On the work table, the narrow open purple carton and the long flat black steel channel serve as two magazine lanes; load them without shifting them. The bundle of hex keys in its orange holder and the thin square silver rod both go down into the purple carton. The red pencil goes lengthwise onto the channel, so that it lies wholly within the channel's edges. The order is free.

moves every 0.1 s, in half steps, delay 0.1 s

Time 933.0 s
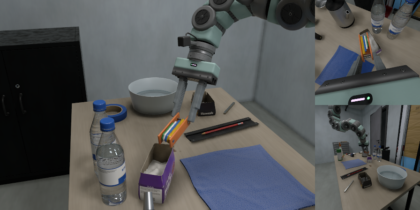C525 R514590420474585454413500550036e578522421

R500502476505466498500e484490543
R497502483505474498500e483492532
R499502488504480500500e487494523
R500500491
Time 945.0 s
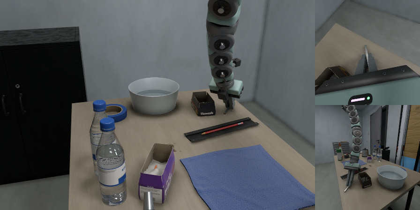C525 R569626516531582549585500447007e542518451

hold
hold
R499478502
R500456500500498500500
R491448491503490499500
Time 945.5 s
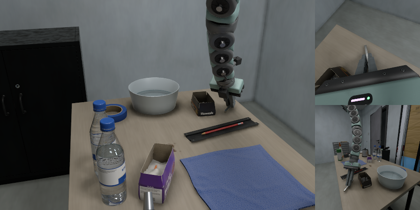C525 R570623516530582549585500447007e541517451

R491454482504484495500
R488458479507480494500
R484460482506478496500
R484466477506476496500
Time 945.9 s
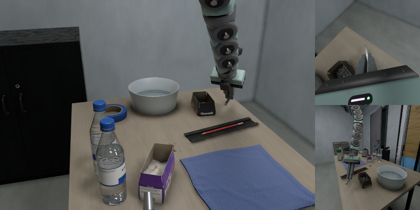C525 R567613511524580556592500460007e533511439

R482468478506474496500e501508419
R479470474506472496500e511516412
R478472472505470498500
R475472468505468498500
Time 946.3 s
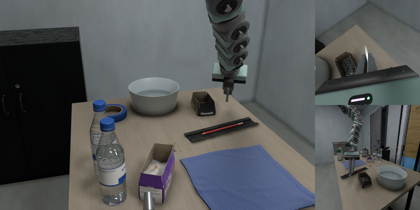C525 R563607507514577562597500477007e534512426

R473472467505464498500
R472474465504462500500
R472474465504462500500
R469478463504460500500
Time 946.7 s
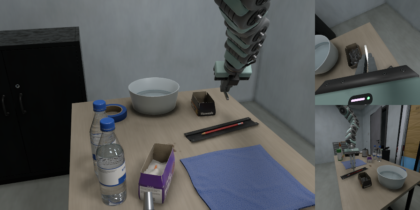C525 R556600499496575566600500507007e544517405

R470480461504460500500
R471482459504460502500e579522440
R471484458502460501500e583518451
R471486458502462501500e581514459
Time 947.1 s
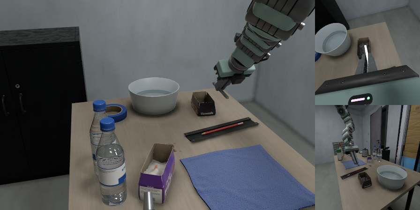C525 R551596491479574564595500531007e554520395

R469488454501462503500e579512469
R472488456501460503500
R474488457502460501500
R472490456500460500500
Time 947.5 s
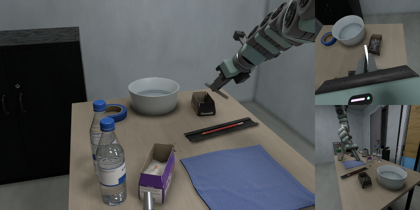C525 R545593482461573556582500557007e570522388

R471490453499462502500
R472490456499460502500
R474494452500460500500e565498513
R476492458500460500500
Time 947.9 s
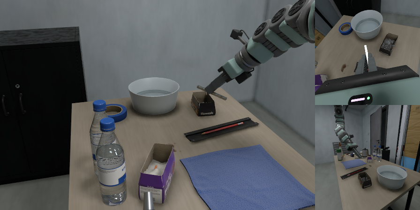C525 R538591472447573543563500578007e583522388

R475494455500462500500
R473494454500462500500
R474496452498460499500
R475494455498460499500
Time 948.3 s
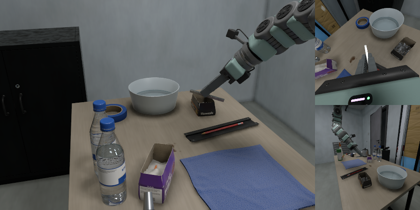C525 R533590462438574527539499592007e593521391

R476496453497460501500
R477496451498462499500e524498534
R478498454498460499500e517500535
R478498454500460500500e506502534
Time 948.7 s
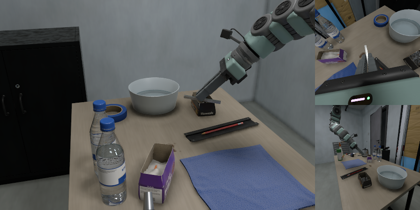C525 R527589451433574505508500600007e598520398

R477498456500462500500e500502533
R478500454499462497500
R478500454499460497500
R478500454499460497500
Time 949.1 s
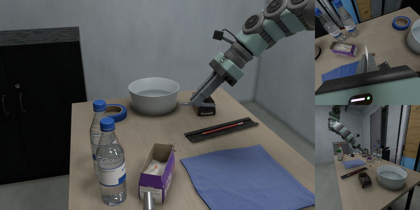C525 R522589441435575487479500598007e598521405

R478502452501460498500
R479504455501462498500
R480504453499462497500
R479504455501462498500
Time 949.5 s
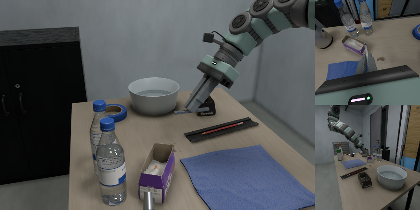C525 R518589431443576470453500588007e593522411

R479504455502460496500e476504537
R481506451502460496500
R479508455502462496500
R479508455501462498500
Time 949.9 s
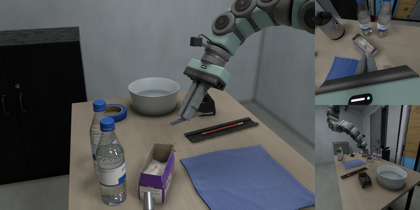C525 R514590422454578458432500573007e589522416

R479508455504462497500
R482510454504462497500
R480512453504462497500
R479516457504462497500
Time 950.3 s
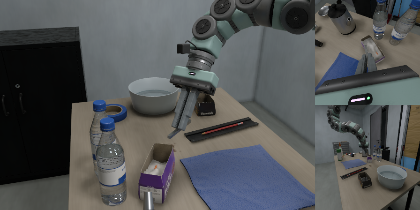C525 R509593411470580447413500549007e577524422

R480518457505464498500
R486516464505470498500
R490512471503478499500
R492506485503486499500
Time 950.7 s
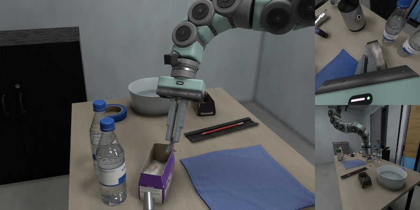C525 R506597404483582445405500530007e569524423

hold
hold
hold
R500500500
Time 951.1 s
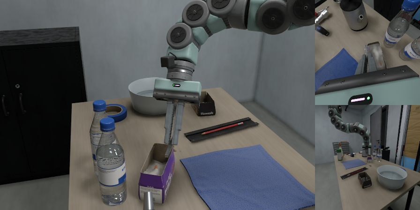C525 R506597402485582445403500526007e566524423

hold
hold
hold
R501500503
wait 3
R482514496
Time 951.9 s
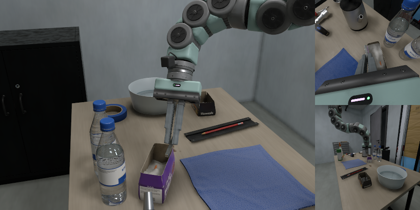C525 R506597403485582445403500526007e566524424

R466528493
R459538494e459508512
R467544495502500501500
R480546499
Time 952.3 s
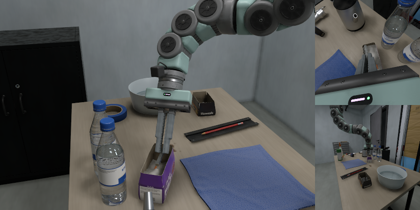C525 R499604401486582444403501525007e560525425

R492542498
R502540501
R501540503
R498536504
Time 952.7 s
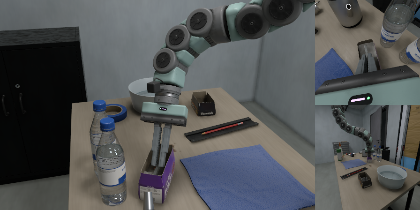C525 R497613401486582444403500525007e555527426

R502532501502500501510
R500518500502500501507
hold
hold
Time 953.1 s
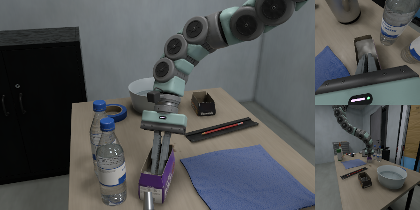C525 R497618401485582445403500525007e552528426

hold
R502502501
hold
hold
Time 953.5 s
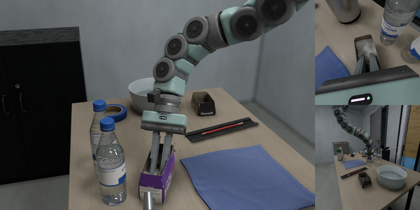C525 R497618401485582445403500525014e552528426

hold
R503482508
R507462519
R508448530
R506438534498500499540
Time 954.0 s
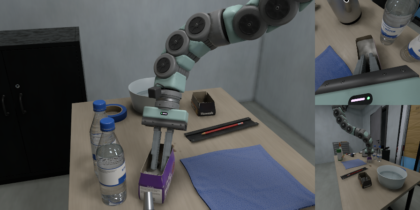C525 R499613404485582445403500525014e556527427

R505426540497500501540e520480527
R510420545497500501540e521478534
R510420549500500500540
R510422545498498499535e512474539
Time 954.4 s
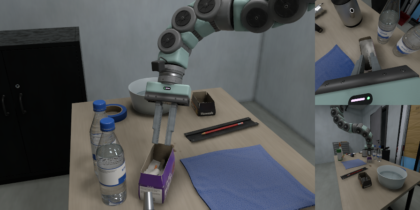C525 R501598412485582445403499526030e561522433

R508440535e510476545
R502458528e508480544
R501478512e503488526
R500492504498500499500
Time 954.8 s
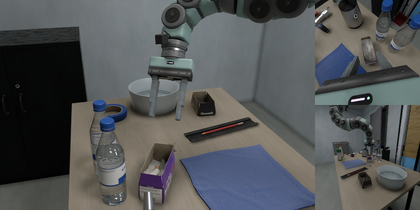C525 R502586419485582445403500525060e563518440

hold
hold
hold
hold
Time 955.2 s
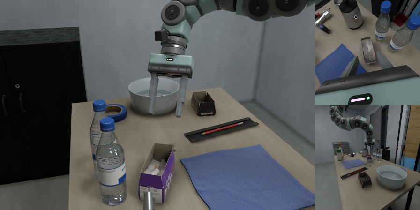C525 R502586419485582444403500525060e563518440

hold
hold
hold
hold
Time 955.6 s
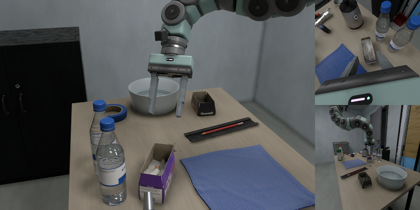C525 R502586419485582444403500525060e563518440

hold
hold
hold
hold
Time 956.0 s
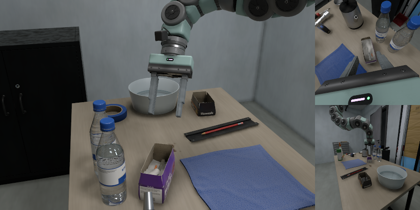C525 R502586419485582444403500525060e563518440

done
